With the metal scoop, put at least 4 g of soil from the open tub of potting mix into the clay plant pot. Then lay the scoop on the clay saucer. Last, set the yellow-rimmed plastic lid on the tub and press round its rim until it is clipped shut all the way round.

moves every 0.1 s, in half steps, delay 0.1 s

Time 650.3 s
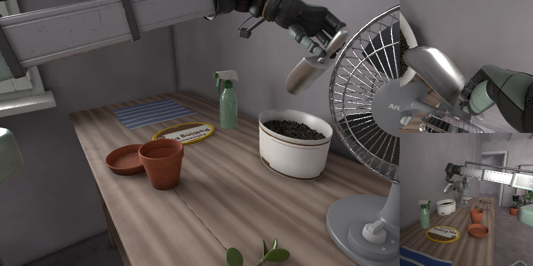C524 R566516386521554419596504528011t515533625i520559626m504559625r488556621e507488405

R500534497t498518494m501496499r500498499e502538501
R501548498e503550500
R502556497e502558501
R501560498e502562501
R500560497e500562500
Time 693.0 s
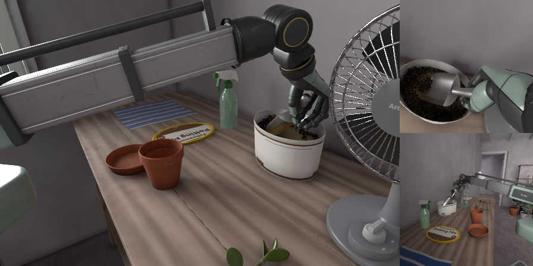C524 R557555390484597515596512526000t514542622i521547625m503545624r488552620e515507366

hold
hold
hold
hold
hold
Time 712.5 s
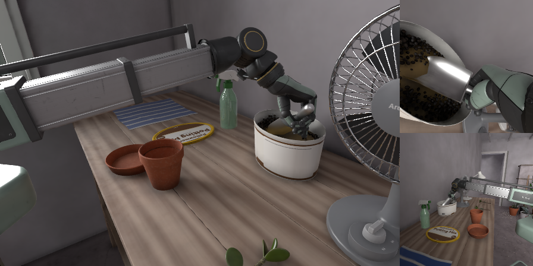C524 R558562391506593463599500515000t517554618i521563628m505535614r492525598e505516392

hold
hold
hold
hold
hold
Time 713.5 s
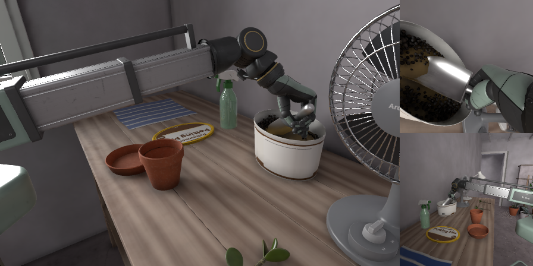C524 R558562391506593463599500515000t517554618i521563628m505535614r492525598e505516392

hold
hold
hold
hold
hold
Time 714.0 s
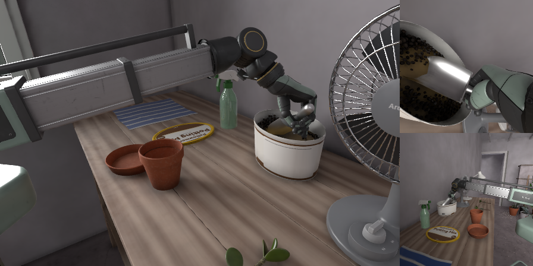C524 R558562391506593463599500515000t517554618i521563628m505535614r492525598e505516392

hold
hold
hold
hold
hold
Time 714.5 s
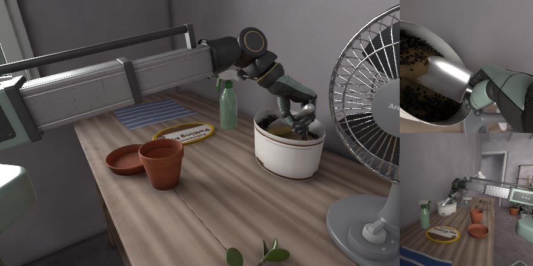C524 R558562391506593463599500515000t517554618i521563628m505535614r492525598e505516392

hold
hold
hold
hold
hold
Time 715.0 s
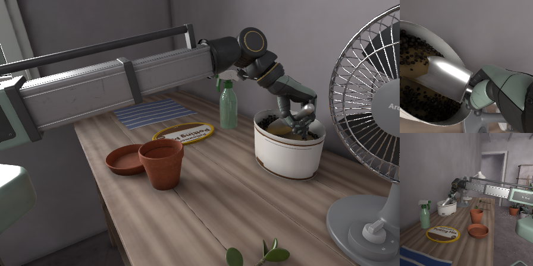C524 R558562391506593463599500515000t517554618i521563628m505535614r492525598e505516392

Rt500499500i500499500m500496495
Rt498485504i500499500
Rt498484504i500499500
Rt496480505i500501500m500498496
Rt496480504i500501500m500499497
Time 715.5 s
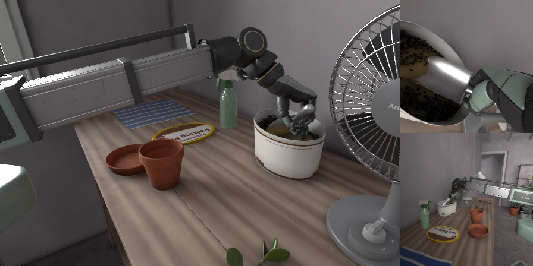C524 R558562391506593463599500515000t517540622i521562628m505531609r492525598e505516392

Rt495479503m500499497
Rt495479502m500499497
Rt495479500m500500497
Rt496483499m500500497
Rt497483498i500499500m500500497
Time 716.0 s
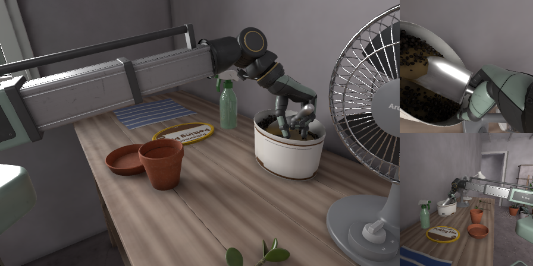C524 R558562391506593463599500515015t513516625i521563628m505529604r492525598e505516392

Rt497486499m500499497
Rt496486499i500501500m500499497
Rt495484499i500501500m500499497
Rt494484498m501500497
Rt493484498m501500497
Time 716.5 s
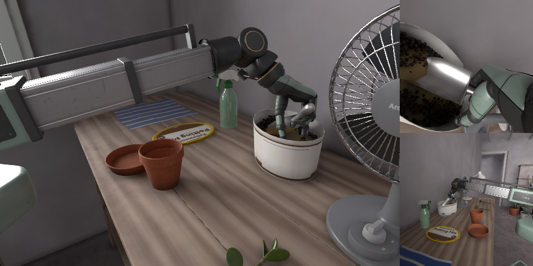C524 R558562392506593463599500515025t513505625i521563628m505528599r492525598e506516392

Rt493490498m500500497
Rt493497498i501495499m500500497r499502499
Rt493499498m500498494r500500498
Rt493500498m500498494r500500498
Rt494503499m500498495
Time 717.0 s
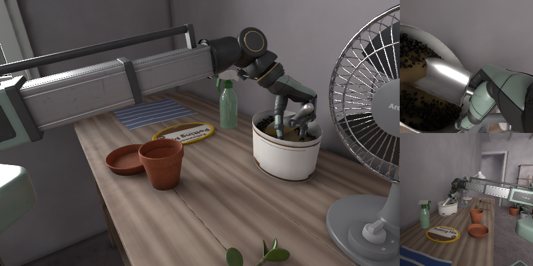C524 R558562392506593463599500515025t511502624i521558627m506527591r492526596e505516392

Rt495504499m500499496
Rt496504499m500500496
Rm499500496
Rt501498501m499500496
Rt503495501m499500496
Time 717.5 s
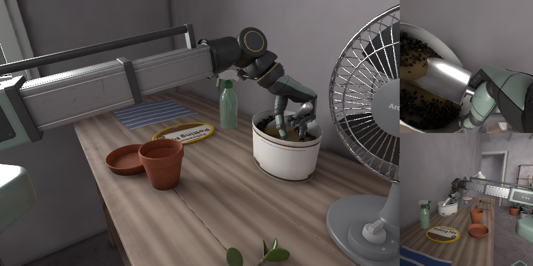C524 R558562391506593463599500515020t506507623i521558627m505527585r492525596e505516392

Rt504496501
Rt504495500m500500498
Rt503494500
Rt503494500
Rt503494500
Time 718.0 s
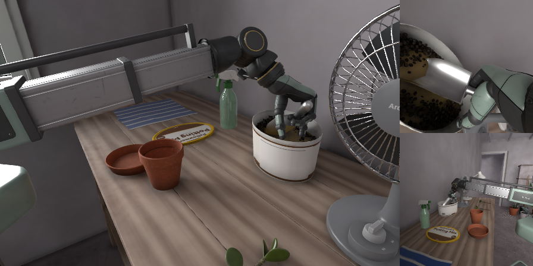C524 R558562391506593463599500515023t509504624i521558627m505527583r492525596e506516392

hold
Rt503495500
Rt503497500
Rt504499500
Rt504500500
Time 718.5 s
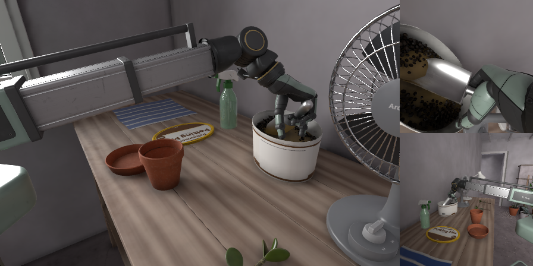C524 R558562391505593463599500515024t511503625i521558627m505527583r492525596e506516392

Rt504502500
Rt498501500
R503496500t496501500
R506492502t495500500
R509488504
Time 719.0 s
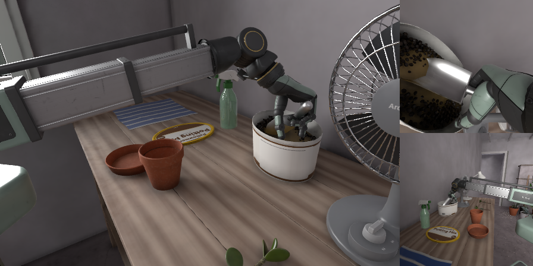C524 R558562391506593463599500515023t511504625i521558627m505527583r492525596e506516392

R512486504
Ri500499500
Ri500498499m500500498
Ri500498499m500500497
Ri500498499
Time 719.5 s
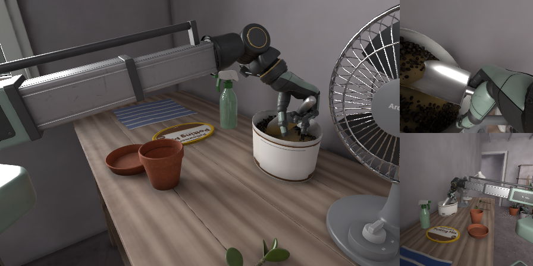C524 R559560392506593463599500515023t510504625i521556627m505527582r492525596e507515393

Ri500498500m500500498
Ri500498499m500500498
Rm500500498
Ri500498499m500500498
Ri500498500m500500498
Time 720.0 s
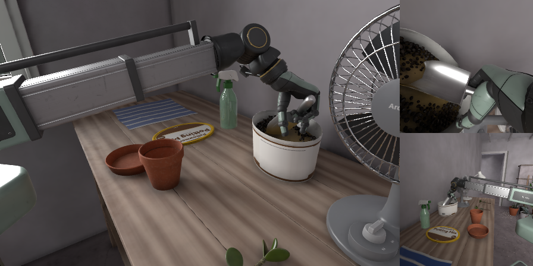C524 R559560392506593463599500515021t510504625i521553625m505527579r492525596e507515393

Ri500497499m500500498
Rm500500498
Ri500498499m500500498
Ri500498499m500500498
Ri500498499
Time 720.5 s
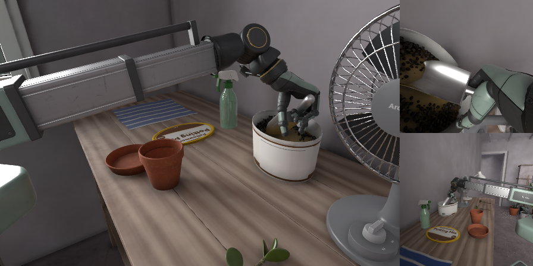C524 R559560392506593463599500515020t510504625i521549624m505528576r492525596e507515393

Ri500498499m500501498
hold
Rm500500498
Rm500500498
hold
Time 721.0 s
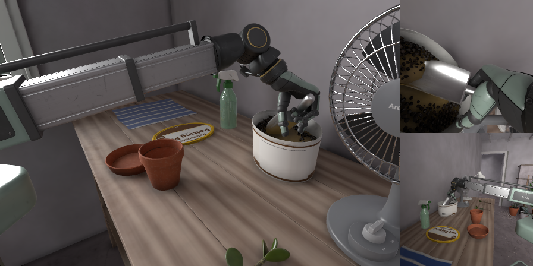C524 R559560392506593463599500515019t510504625i521548623m505528574r492525596e507515393

Rm500500498
Rm500500498
hold
Rm500500498
hold
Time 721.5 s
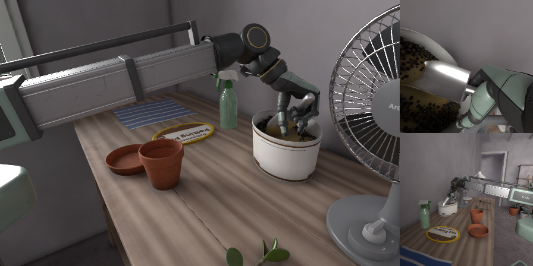C524 R559560392506593463599500515019t510504625i521548623m505528571r492525596e507515393

hold
Rm500500499
Ri500496498m500501498
hold
Rm500501498
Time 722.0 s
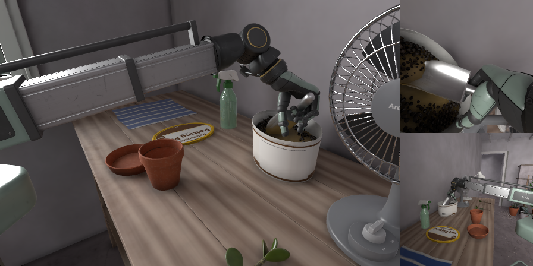C524 R559560392506593463599500515018t510504625i521546622m505529569r492525596e507515393

Ri500498499m500501498
Ri500498499
hold
Ri499498498m500501498
Ri499498498
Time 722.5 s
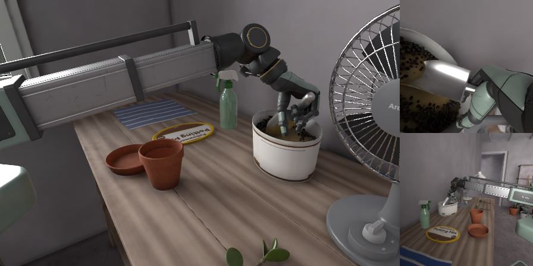C524 R559560392506593463599500515017t510504625i521542620m505530567r492525596e507515393

Ri499498498m500501498
Ri500498499
Ri500498499m500501499
Ri500498499m500501499
Ri499498498m500501498
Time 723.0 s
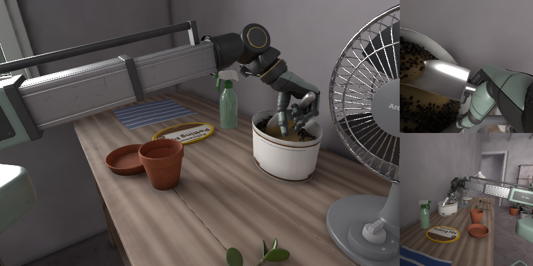C524 R559560392506593463599500515017t510504625i521540618m505532565r492525596e507515393

hold
hold
Ri500499500m500501499
hold
hold
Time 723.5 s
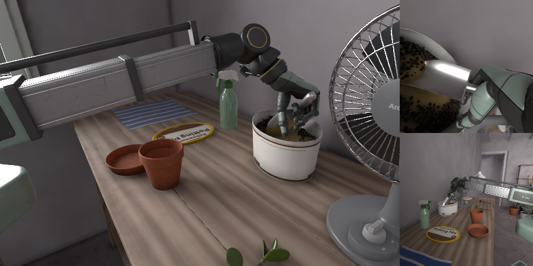C524 R559560392506593463599500515016t510504625i520538617m505533563r492525596e507515393

hold
hold
Ri500504500m501507504r500502497
Ri500502499r500497492
Ri500499498m502507503r500496491
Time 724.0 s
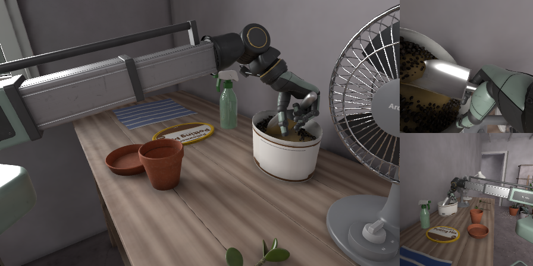C524 R559560392506593463599500515020t510504625i520539616m505538566r492526592e507515393

Ri500496496m501507503r500494487
Ri500496496m500507502r500494486
Ri499498496m499506500r501495486
Ri499498496m498504498r501498489
Ri499498496m498503496
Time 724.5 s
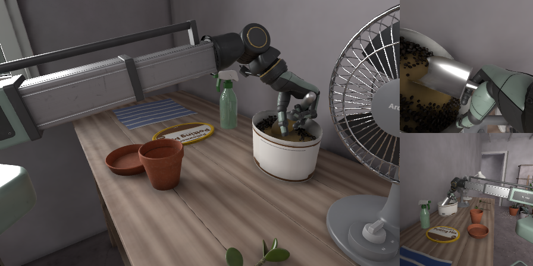C524 R559560392506593463599500516019t510504625i519536611m506540567r492520577e507515392

Ri499497495m498502494
Ri499498497m498502494r500499498
Ri500501500m499503495r500499497
Rm501504498r501500496
Rm502506501r501500495
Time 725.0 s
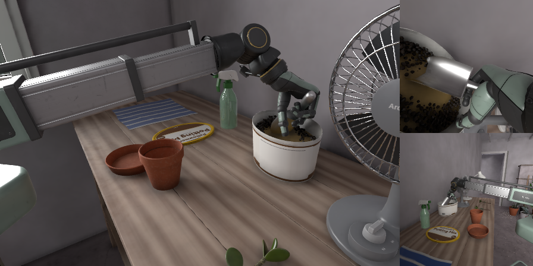C524 R559560392506593463599500516017t509504625i518533606m504538561r493521572e507515393

Rm502507503r501500495
Rm501507503
Ri500499499m500507503r500499496
R502498501
hold
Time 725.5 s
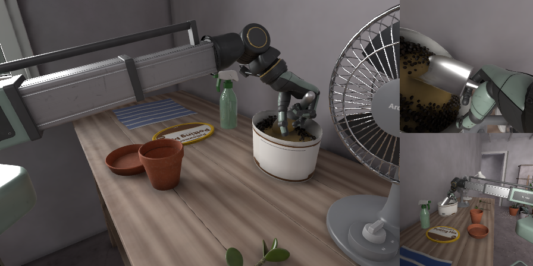C524 R559560392506593463599500516019t509504624i519535607m507540565r493522569e507515392

hold
hold
hold
hold
hold
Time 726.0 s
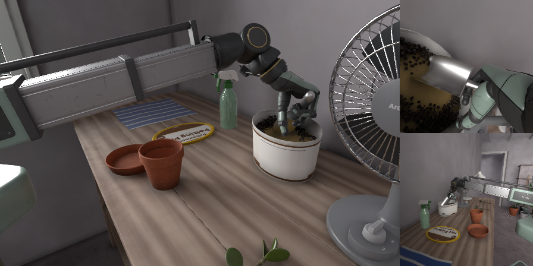C524 R559560392506593463599500516018t509504625i519534607m506540565r493522569e507515393

hold
hold
hold
hold
hold
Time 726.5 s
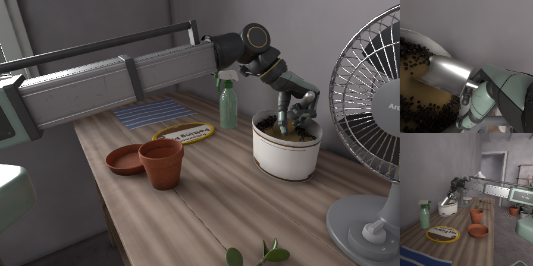C524 R559560392506593463599500516018t509504625i519534607m506540565r493522568e507515393

hold
hold
hold
hold
hold
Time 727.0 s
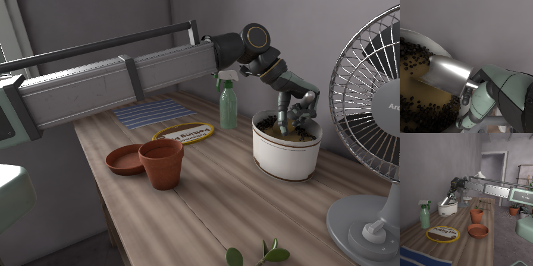C524 R559560392506593463599500516018t509504625i519534607m506540565r493522568e507515393

hold
hold
hold
hold
hold
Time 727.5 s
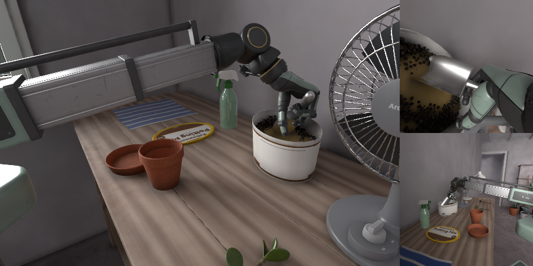C524 R559560392506593463599500516018t509504625i519534607m506540565r493522568e507515393

hold
hold
hold
hold
hold
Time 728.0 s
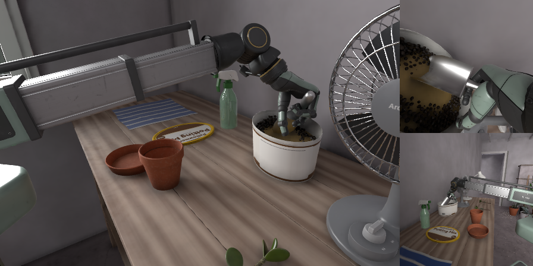C524 R559560392506593463599500516018t509504625i519534607m506540565r493522568e507515393

hold
hold
hold
hold
hold
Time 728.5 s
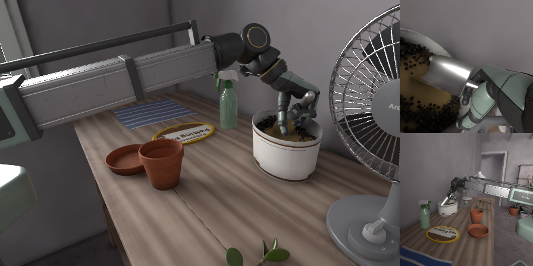C524 R559560392506593463599500516019t509504625i519534607m506540565r493522568e507515393

hold
hold
hold
hold
hold
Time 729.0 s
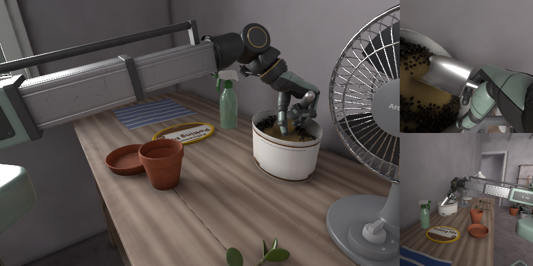C524 R559560392506593463599500516018t509504625i519534607m506540565r493522568e507515393

hold
hold
hold
hold
hold
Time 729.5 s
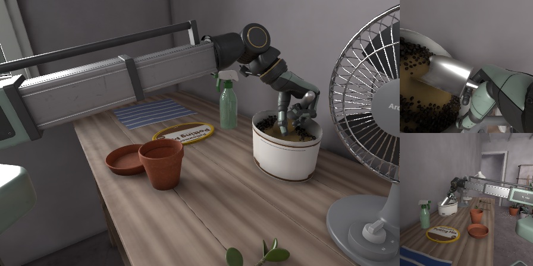C524 R559560392506593463599500516018t509504625i519534607m506540565r493522568e507515393

hold
hold
hold
hold
hold
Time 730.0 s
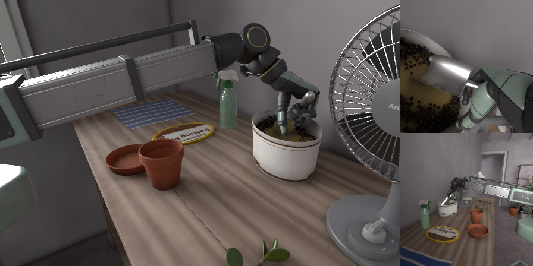C524 R559560392506593463599500516018t509504625i519534607m506540565r493522568e507515393

hold
hold
hold
hold
hold
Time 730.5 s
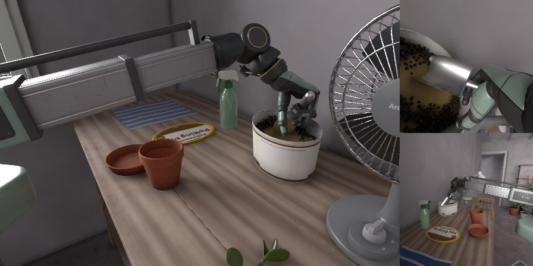C524 R559560392506593463599500516018t509504625i519534607m506540565r493522568e507515393

hold
hold
hold
hold
hold
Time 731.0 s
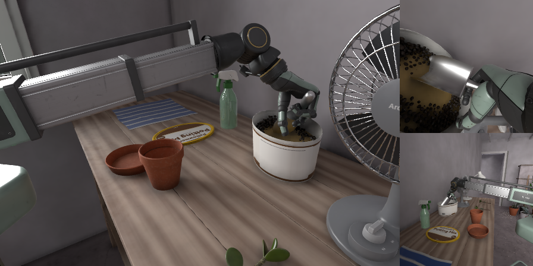C524 R559560392506593463599500516018t509504625i519534607m506540565r493522568e507515393

hold
hold
hold
hold
hold
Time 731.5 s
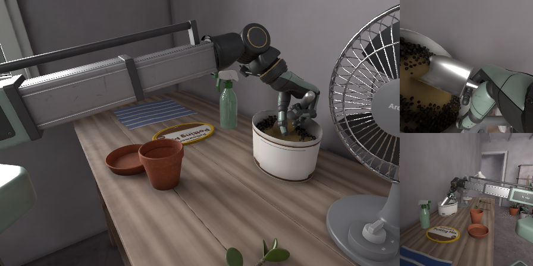C524 R559560392506593463599500516019t509504625i519534607m506540565r493522568e507515393

hold
hold
hold
hold
hold
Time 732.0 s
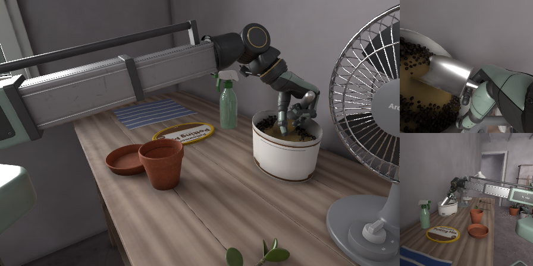C524 R559560392506593463599500516019t509504625i519534607m506540565r493522568e507515393

hold
hold
hold
hold
hold
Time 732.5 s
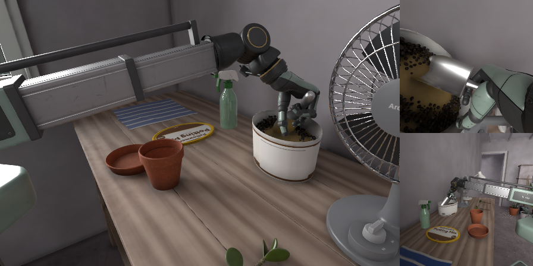C524 R559560392506593463599500516019t509504625i519534607m506540565r493522568e507515393

hold
hold
hold
hold
hold
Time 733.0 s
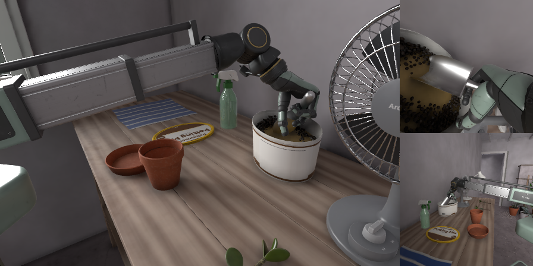C524 R559560392506593463599500516019t509504625i519534607m506540565r493522568e507515393

hold
hold
hold
hold
hold
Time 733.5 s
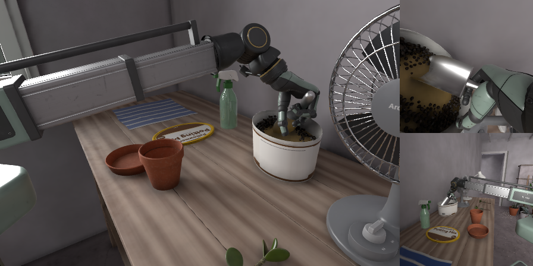C524 R559560392506593463599500516019t509504625i519534607m506540565r493522568e507515393

hold
hold
hold
hold
hold
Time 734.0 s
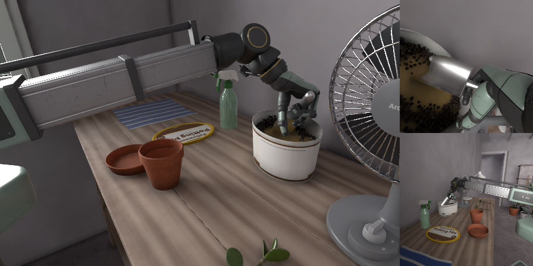C524 R559560392506593463599500516019t509504625i519534607m506540565r493522568e507515393

hold
hold
hold
hold
hold
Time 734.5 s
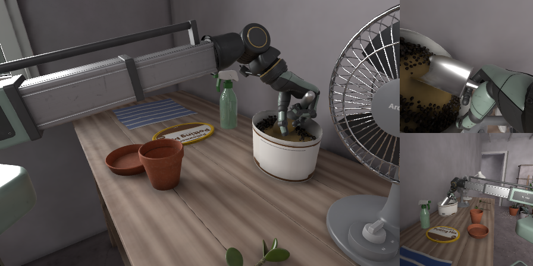C524 R559560392506593463599500516019t509504625i519534607m506540565r493522568e507515393

hold
hold
hold
hold
hold
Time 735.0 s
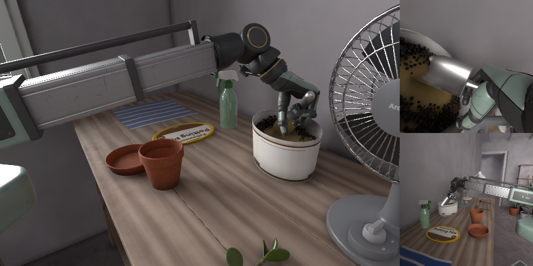C524 R559560392506593463599500516019t509504625i519534607m506540565r493522568e507515393

hold
hold
hold
hold
hold
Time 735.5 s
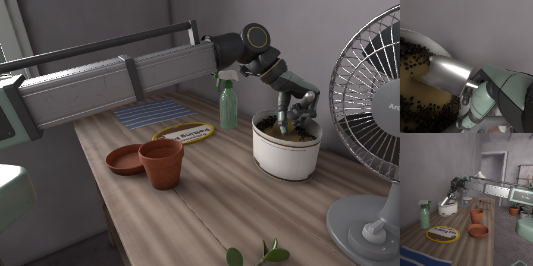C524 R559560392506593463599500516019t509504625i519534607m506540565r493522568e507515393

hold
hold
hold
hold
hold
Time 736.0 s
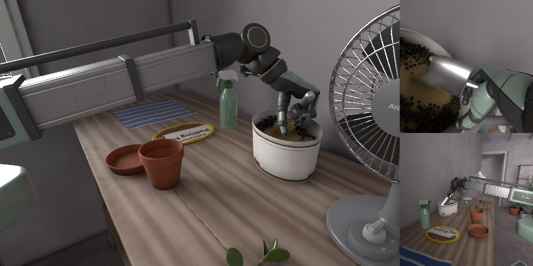C524 R559560392506593463599500516019t509504625i519534607m506540565r493522568e507515393

hold
hold
hold
hold
hold
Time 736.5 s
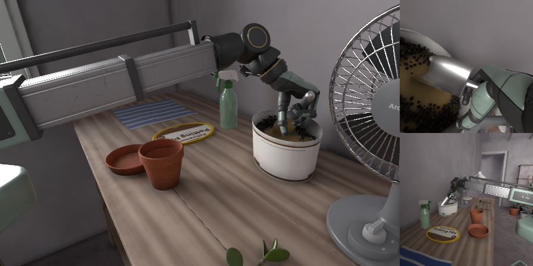C524 R559560392506593463599500516019t509504625i519534607m506540565r493522568e507515393

hold
hold
hold
hold
hold
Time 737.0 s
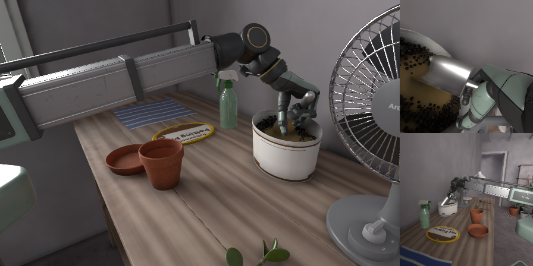C524 R559560392506593463599500516019t509504625i519534607m506540565r493522568e507515393

hold
hold
hold
hold
hold
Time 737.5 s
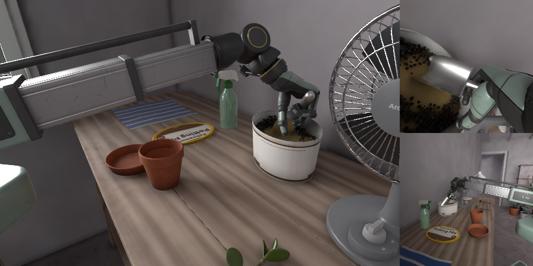C524 R559560392506593463599500516019t509504625i519534607m506540565r493522568e507515393

hold
hold
hold
hold
hold
